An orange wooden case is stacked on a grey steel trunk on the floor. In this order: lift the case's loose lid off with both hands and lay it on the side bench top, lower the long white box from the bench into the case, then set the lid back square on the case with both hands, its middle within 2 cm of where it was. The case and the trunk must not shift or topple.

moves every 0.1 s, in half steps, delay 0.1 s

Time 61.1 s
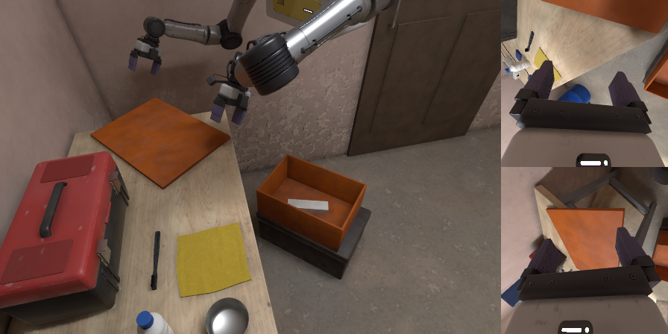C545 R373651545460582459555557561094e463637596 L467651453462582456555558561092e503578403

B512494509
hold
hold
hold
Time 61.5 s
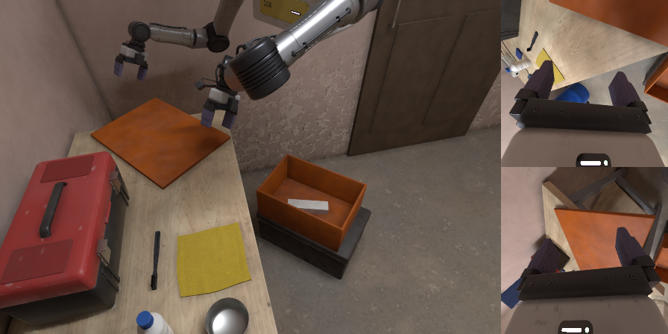C545 R365651537462582458553557563094e453637591 L462651449464582455553557563092e500578400

hold
hold
hold
R494510497504500495500 L496508497504500495500
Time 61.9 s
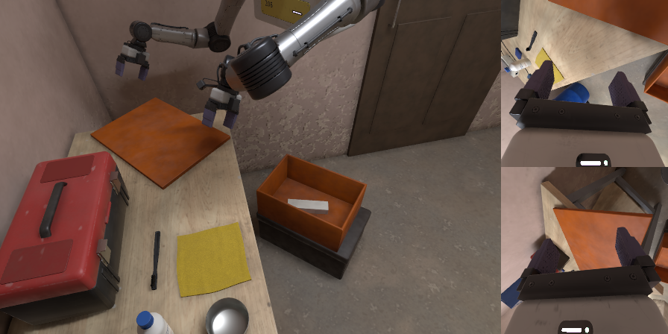C545 R365651538462582458553557563094e453637592 L462651449464582455553557563092e500578400

R486518489510500493500 L487518493510500493500
R477526485514500488500 L480528488514500488500
R473536482519500484500 L479536486519500484500
R469542480522500482500 L475542486522500482500
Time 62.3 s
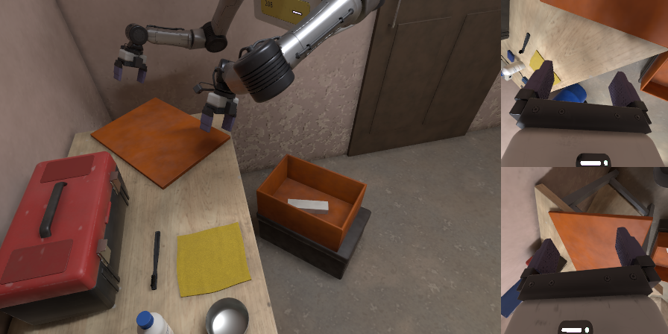C545 R363655536466587463556550566094e448636589 L460655448469587461556550566092e502579398

R467546476523500479500 L473544482524500481500
R465546475523500479500 L473546482526500480500
R466546477524500481500 L473544482526500480500
R467544479524500481500 L474544484523500479500
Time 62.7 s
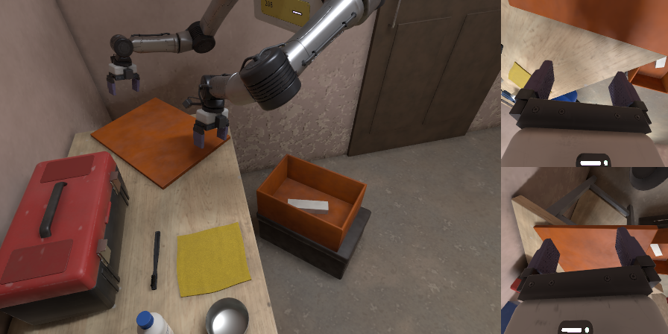C545 R355665531480596479562529573094e435632579 L454665444483596477562529573092e505583397

R468544478524500481500 L475542486522500482500e495520512
R474544480520500483500 L475544490519500485500
R481544481516500487500 L478546491516500487500
R493544486510500493500 L486546498512500492500
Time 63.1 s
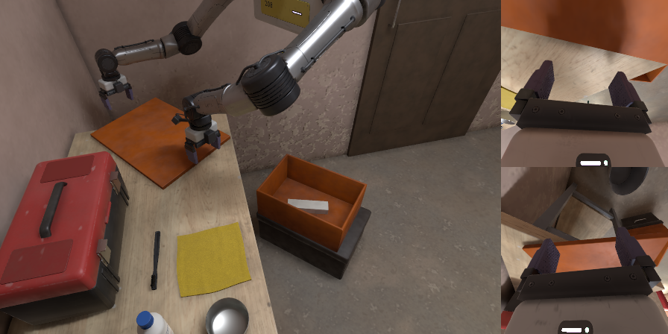C545 R348675526495600496564506576094e424626565 L449675441497600493564507576092e505588399

R500540491505500497500 L489540501504500495500
R503532494504500498500 L493530504
R503520496 L495520503500500500500
R501510497 L498510501
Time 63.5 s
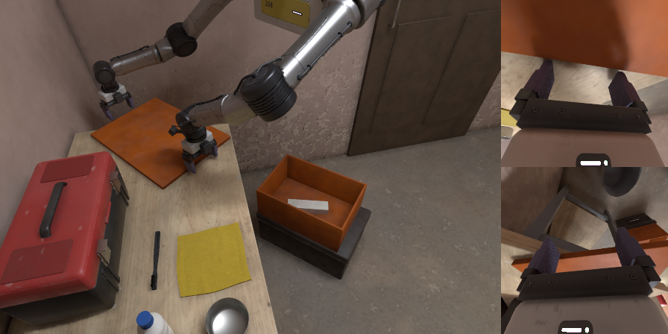C545 R348684524499600502564499577094e421624557 L446684441501600499564500576092e503595403

hold
hold
hold
R506500495 L494498505
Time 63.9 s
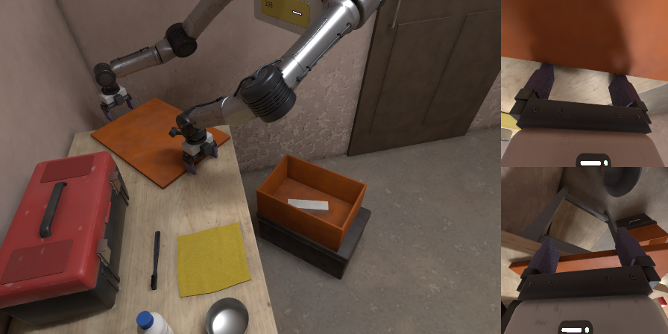C545 R348685523499600502564499577094e421624556 L446685441501600499564500577092e503596404

R513498491 L490498512
R514498488 L484498517
R516500487 L479500520
R518500482 L478500523
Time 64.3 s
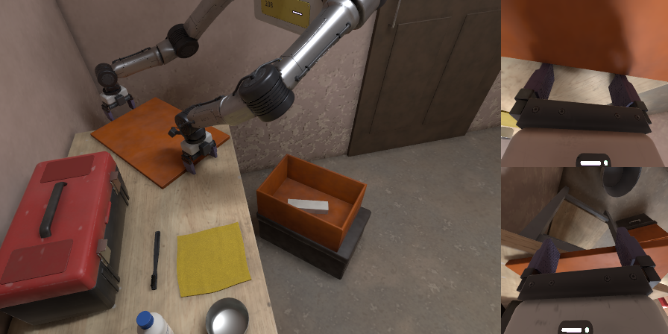C545 R349685523498600503565499576094e422625557 L445685442503600498565500576092e502596405

R519500476 L476498524
R518494475 L475492526
R518488475 L475486526
R518478475 L475472526e488482504
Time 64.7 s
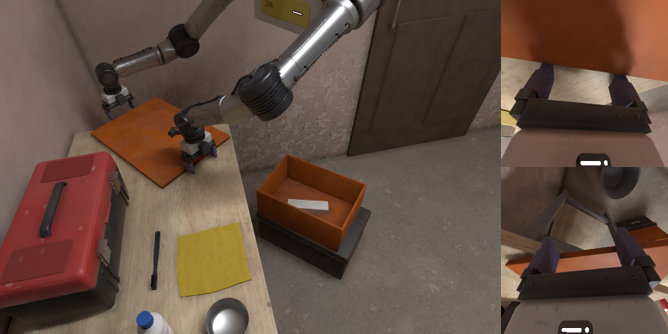C545 R349684523496600504565499576094e423626558 L445685442504600496565500576092e502596406

R519466476e509508500 L475454526
R522454477 L477438525
R530448484495500494500 L482432530506500508500
R547446505495504494500 L492432540508504507500
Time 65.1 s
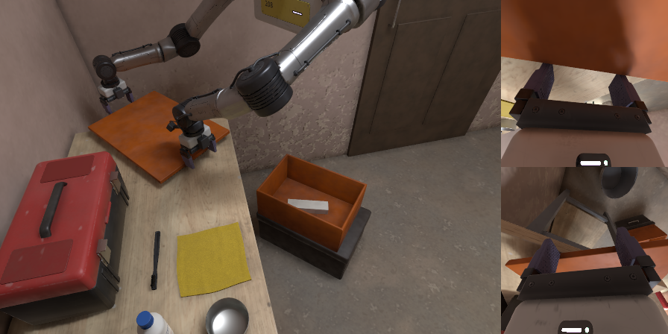C545 R350676524496600504565499576094e424626560 L446677442504600496565500576092e501591404

R566450522495506494500 L502436553508506507500
R583468538492508493500 L515452564508508507500
R595486548492510493500 L522470569508510507500e492484502
R600496554493510495500e577532575 L526482572508510507500
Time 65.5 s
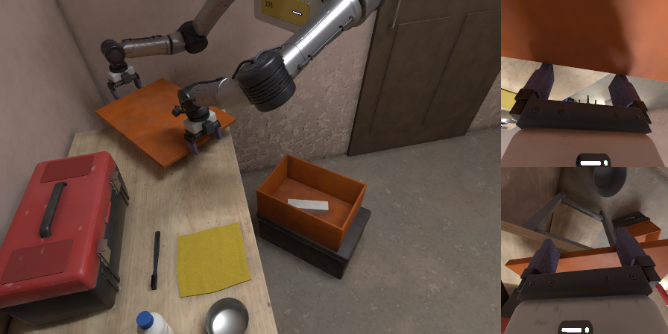C545 R361666535496600504569499572094e430629574 L452668448504600496569500572092e502585400

R597500553493510495500e580528569 L524484573508510507500
R592502547493510495500e577518566 L521486570507510505500
R586502541493510495500e564498575 L517488568509508504500
R578500534492508493500e557492567 L513488565510508506500
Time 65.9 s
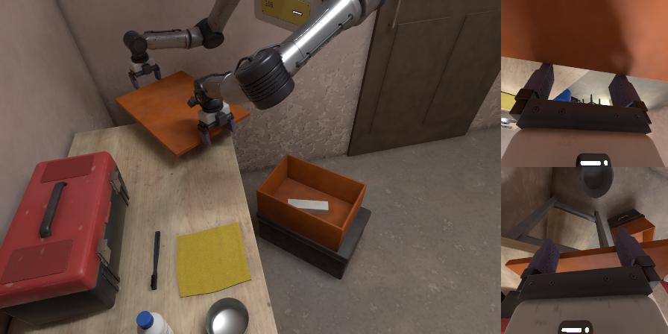C545 R378666551496600505575500567094e445633592 L462668458504600495575501567092e502584400

R574500529492508493500 L509486561510508506500
R566500520493506495500e550494544 L504486556510506506500
R561500514493506495500e539484545 L502488553510506506500
R551500507e535490534 L497488551510504506500
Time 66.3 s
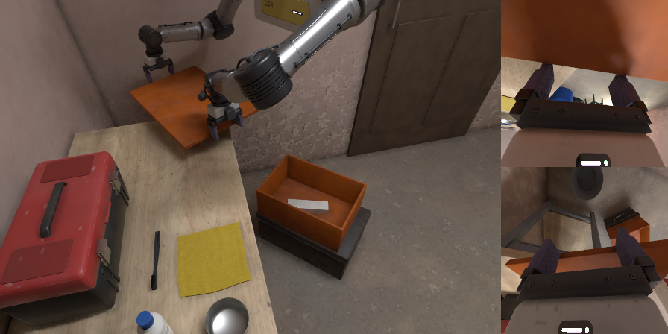C545 R390666562496600505578500562094e456630606 L468668464504600495578500563092e501585402

R546500501492504493500 L495488547510504506500
R538500491 L492488540
R531500486 L488488538
R524500481
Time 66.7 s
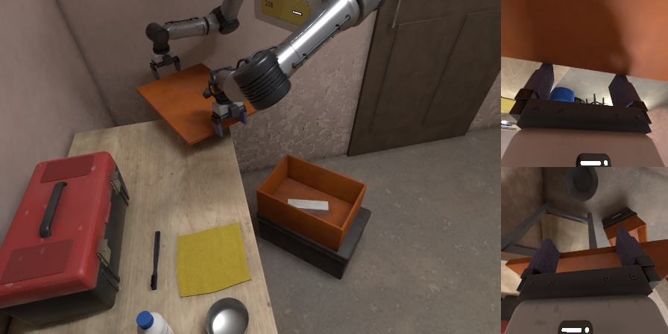C545 R395666567497600505580499561094e462627613 L471668467504600495580500561092e500586403

hold
R518500475491500496500
hold
B499500500
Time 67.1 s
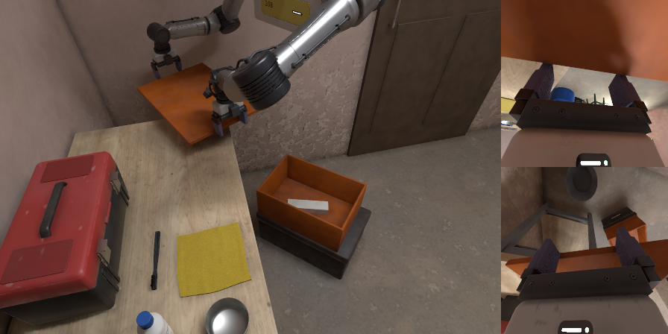C545 R396666568497600505580499560094e463627614 L471668468504600495580500560092e500586403

B496502502
L480488531510500506500 B490506505
B482510508
B474515511
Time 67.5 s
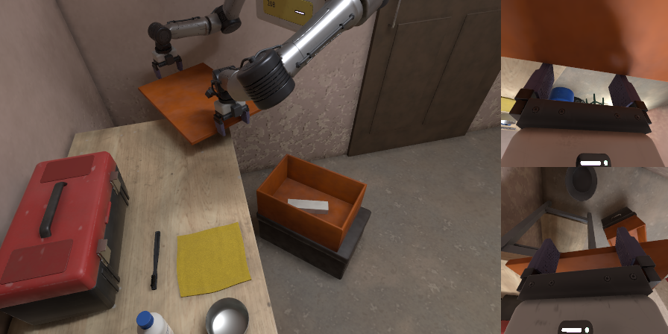C545 R398666567497600505579499561094e464627614 L475668468504600495579500561092e503586403

B468519515
B462522518
B457526520
B452530522
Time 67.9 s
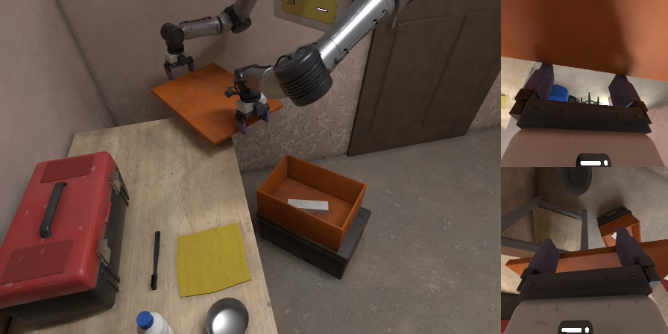C545 R413666564496600505576499565094e476627614 L494668468504600495576500565092e523586405

B449533524
B447536526
B445538527
B444540528
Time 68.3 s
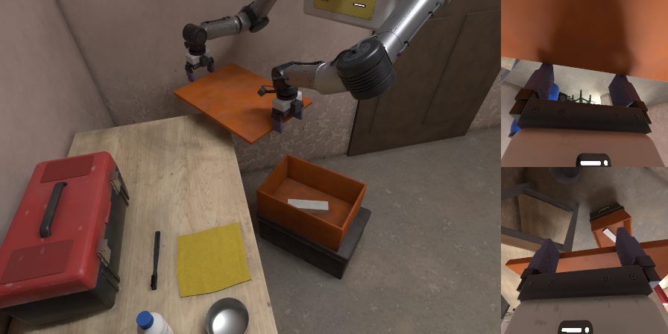C545 R437666558496600505571499570094e495627613 L525668469505600495571500570092e557586408

R522500477 B445542528
B447543527
B449543526
B452542526
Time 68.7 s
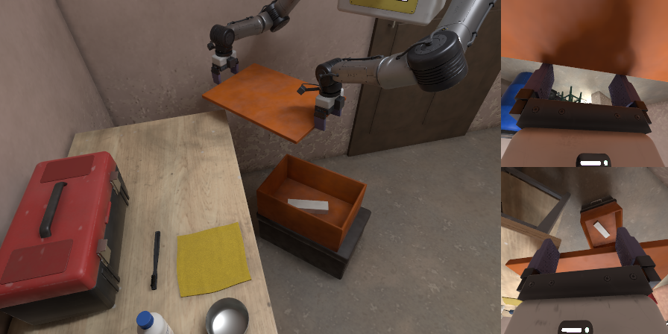C545 R465666552496600505565499576094e517627611 L560668470505600496565500576092e597586413

B456540524
B460537522
B465534520
B470530517
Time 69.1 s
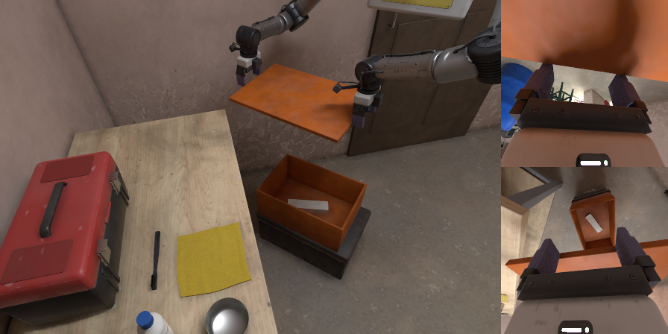C545 R489666546495600504559499581094e538627609 L590668472506600496559500581092e632586417

B476525514
B482520511
B487514508
B492508505
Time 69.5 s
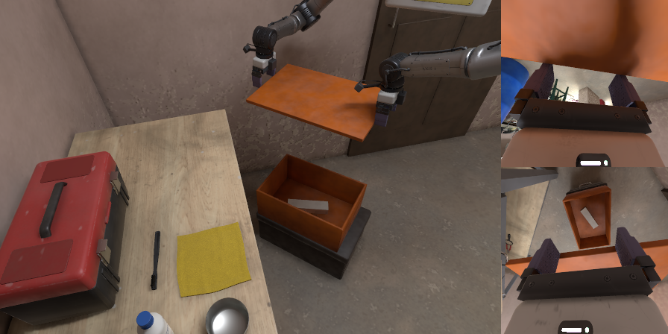C545 R503666543495600504556499583094e550627608 L607668473506600496556500583092e653586421

R522498482494500492500
hold
hold
R524500481
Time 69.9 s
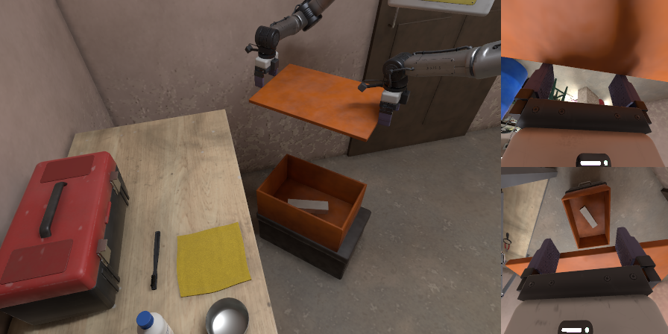C545 R504666542495600504555499583094e552627608 L609668473506600496555500583092e657586421

hold
hold
hold
R524500481
R524506481e510518493 L471494522e493510504
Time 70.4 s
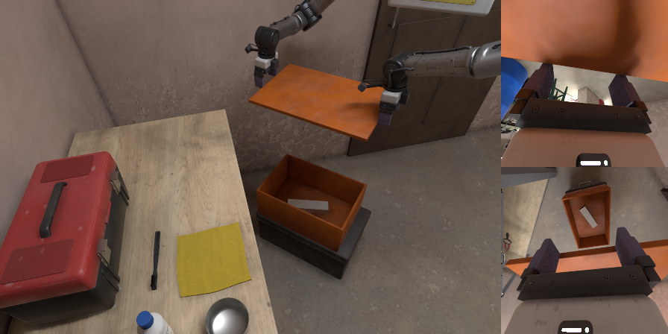C545 R504666543495600504555499583094e552627608 L609668473506600496555500583092e657586421

R524518481e510530493 L471506522e493520504
R527528482e509540495 L473516521e491532505
R527536482e507546496 L471524522e491540505
R524544481e508550494 L471532522e492546506
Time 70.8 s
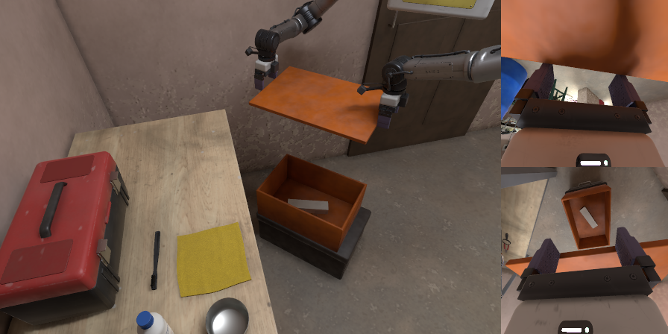C545 R504670543495600504555499583094e552631608 L609671473506600496555500583092e657590421

R524552481e510552493 L470540520e493550508
R524550481e511552494 L470538520e492550506
R525542483e509552495 L471532522e492546506
R524538481e509550495 L471528522e491542505
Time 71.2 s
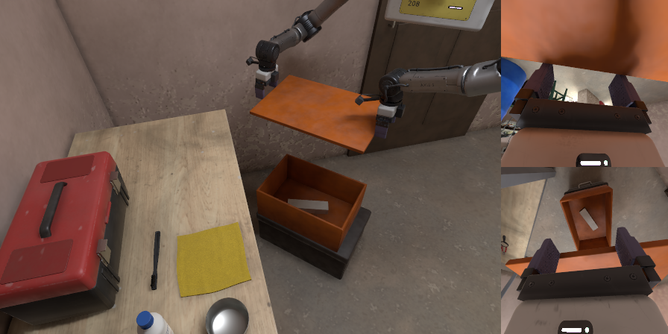C545 R504681543495600504555499583094e553640608 L609682473506600496555500583092e657600422

R524540481e508548494 L471528522e491542505
R524540481e508548494 L471526522e491540505
R525536483e507548496 L471524522e491540505
R524538481e507550496 L471526522e493542504
